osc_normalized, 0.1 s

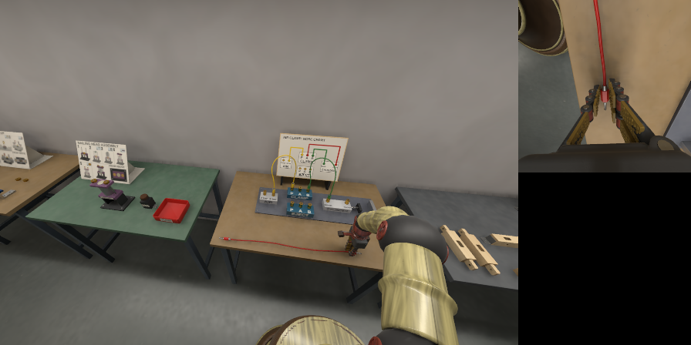R 498 -277 23, -1 -12 -99, 100 -6 0, 17. Base. Camera 60 193 958, 74 4 -67, 5 -100 0

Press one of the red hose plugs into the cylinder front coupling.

[0.000, 0.000, 0.000, 0.000, 0.000, 0.000, 1.00, 0.000, 0.000, 0.000]
